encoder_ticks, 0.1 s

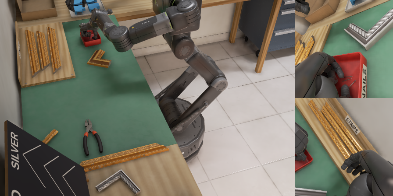R joints 78 81 -77 107 89 -54 0, 455 -376 142, 0 0 -100, 90 43 0, 60, tips 15 9 124, 21 84 126, 4 84 125, -13 85 121, -28 87 109. L joints 71 -6 -92 78 49 -54 38, 420 -224 11, 0 -1 -100, -58 81 0, 7, tips 17 -31 106, 18 -63 108, 7 -44 73, -10 -41 65, -22 -40 58. Torso joints 317. Base. Camera 604 1477 1109, -22 -70 -69, -95 30 0
2938,2975,1174,3267,3055,1438,2043,60,15,9,124,21,84,126,4,84,125,-13,85,121,-28,87,109,2861,1984,999,2930,2602,1432,2481,7,17,-31,106,18,-63,108,7,-44,73,-10,-41,65,-22,-40,58,317,0,0,2048

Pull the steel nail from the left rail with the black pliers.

2938,2975,1174,3267,3055,1438,2043,60,15,9,125,21,84,126,4,84,125,-13,85,121,-28,87,109,2887,1988,1021,2954,2624,1402,2480,7,18,-30,106,17,-63,107,7,-43,74,-10,-40,66,-22,-40,58,317,0,0,2048
